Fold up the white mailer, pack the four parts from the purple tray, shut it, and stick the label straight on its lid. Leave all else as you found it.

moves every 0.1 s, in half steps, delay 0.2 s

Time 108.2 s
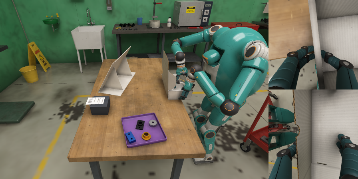C532 R603668526522596483402521497085t500471648i512574647m488573646e602610609 L587670484475597504520501598015t500527643i512493647m488497645e633644421

L490432510t500502502i500487497m500484499e438446487
L490430508502500500500t500499502i500487497m500482499e436438485
L492438512t500497501i500489497e438436491
R502530500 L494448516t500495501i500497500m500496501e444440497
L494470512t500494500i500501501m500501501e466462500
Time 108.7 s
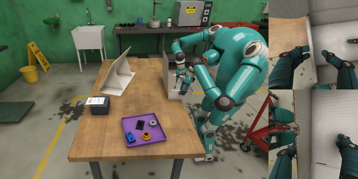C532 R603668526522596483402522496085t500471648i512574647m488573646e602609609 L586656486475597505521500598035t500531645i512478645m488479645e618631419

L496492504t500494500i500503502
hold
Lm500501500
hold
hold
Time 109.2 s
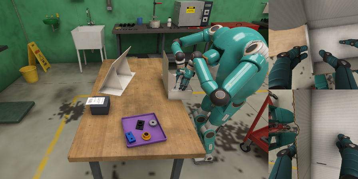C532 R602668526522596483402521496085t500471648i512574647m488572646e602609609 L586650488475597505521500598029t500523645i512478647m488477646e614626419

L496504500
L496506500
L496506500
hold
hold
Lt500497500i500503500m500503500
